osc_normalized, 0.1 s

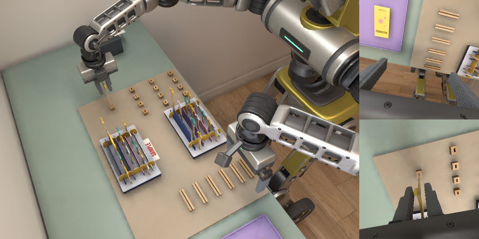R 592 -305 117, 0 0 -100, -100 1 0, 20. L 404 207 221, 0 0 -100, -2 -100 0, 110. Base. Camera 684 481 920, -24 -55 -80, -88 47 -6

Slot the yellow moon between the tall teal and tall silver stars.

[0.000, 0.000, 0.003, 0.000, 0.000, 0.000, 1.00, 0.000, 0.000, 0.000, 0.000, 0.000, 0.000, -1.00, 0.000, 0.000, 0.000]
